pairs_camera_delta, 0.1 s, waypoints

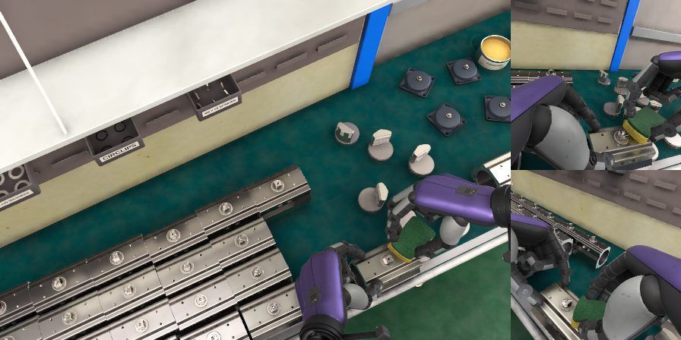R 366 168 1217, -27 62 74, -72 -64 27, 43, tips 26 44 219, 42 112 220, 11 114 220, -17 71 113, -38 69 102. L 264 240 1212, 67 2 74, 42 81 -40, 33, tips 27 -41 218, 27 -121 220, 11 -77 116, -18 -73 103, -38 -71 94. Camera 1322, -3 -42 -91

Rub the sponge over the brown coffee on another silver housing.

R: position x=+8 y=+15 z=-7 rotation rx=+0.3 ry=-0.1 rz=+0.3 grip=-16 thumb thumb_x=+0 thumb_y=+7 thumb_z=-1 index index_x=-1 index_y=-4 index_z=-1 middle middle_x=+0 middle_y=-4 middle_z=-1 ring ring_x=+0 ring_y=+0 ring_z=+0 little little_x=+1 little_y=+0 little_z=-1 | L: position x=+2 y=+4 z=+5 rotation rx=-1.0 ry=+0.3 rz=+0.5 grip=-15 thumb thumb_x=-1 thumb_y=-7 thumb_z=-1 index index_x=-1 index_y=+8 index_z=-2 middle middle_x=+0 middle_y=+0 middle_z=+0 ring ring_x=+0 ring_y=+0 ring_z=+0 little little_x=+1 little_y=+1 little_z=+0
